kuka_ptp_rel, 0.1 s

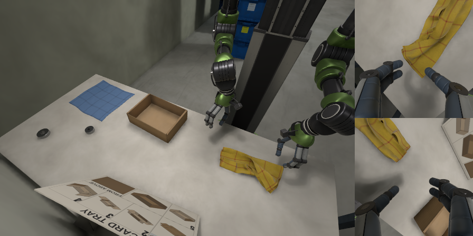R joints -23 -10 106 18 -97 45, 423 -66 130, 49 1 -87, 80 -41 44, 62, tips 0 -40 146, 12 39 147, -12 39 146. L joints 8 -11 104 21 -106 26, 426 224 111, 40 -1 -92, -75 -58 -32, 45, tips 0 31 146, 12 -31 147, -12 -31 146. Torso joints 792. Base. Camera 892 56 693, -54 -38 -76, -56 83 -2

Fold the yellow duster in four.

R: PTP_REL {A1 -1.58, A2 1.25, A3 -1.74, A4 -1.25, A5 -1.02, A6 -1.10}
R: GRIP(55.0)
L: PTP_REL {A1 -0.37, A2 0.08, A3 -0.58, A4 -1.48, A5 -0.13, A6 -2.16}
L: GRIP(44.0)
